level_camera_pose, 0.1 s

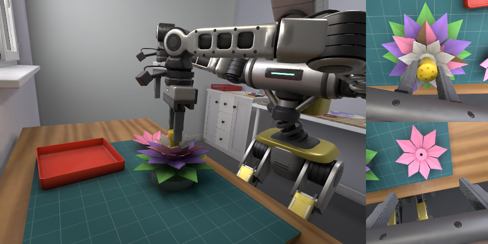R -58 111 714, 0 100 0, -52 0 85, 110. L -9 162 478, 0 100 1, -29 -1 96, 32. Base. Camera 1057, 2 26 96, 100 -7 0
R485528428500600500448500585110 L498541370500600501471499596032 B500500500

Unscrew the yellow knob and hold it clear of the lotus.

L498541370499600500431499572001
